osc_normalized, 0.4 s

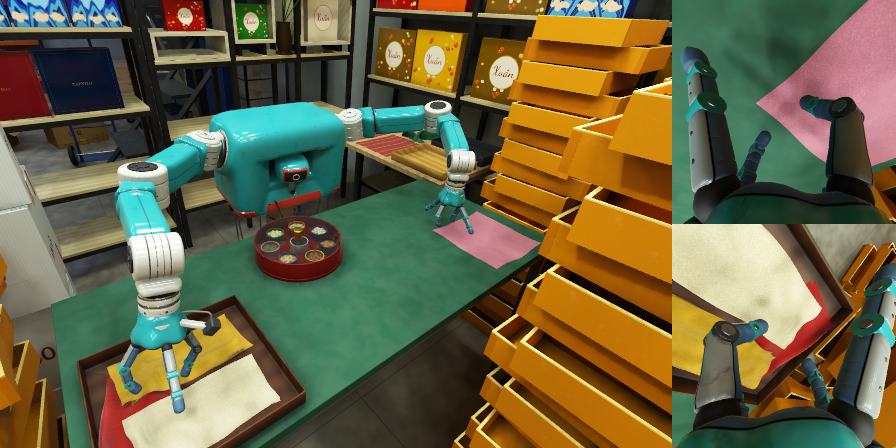R 637 -555 109, 22 -20 -95, -2 -98 20, 59, tips 0 -32 123, 97 0 108, 0 40 123, -94 0 111. L 493 362 42, -1 0 -100, 1 100 0, 50, tips 0 32 123, 90 0 114, 0 -31 123, -96 0 108. Base. Camera 1097 -560 648, -68 52 -52, 59 81 4

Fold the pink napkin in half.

[-0.137, 0.464, 0.106, 0.124, 0.055, -0.158, 0.31, 0.000, 0.027, -0.008, -0.005, 0.000, 0.009, 0.000, -0.058, -0.011, 0.000, 0.000, 0.000, 0.001, 0.001, -0.045, -0.012, -0.006, 0.000, 0.21, 0.000, 0.000, 0.000, 0.000, 0.000, 0.000, 0.000, 0.000, 0.000, 0.000, 0.000, 0.000, 0.000, 0.000, 0.000]
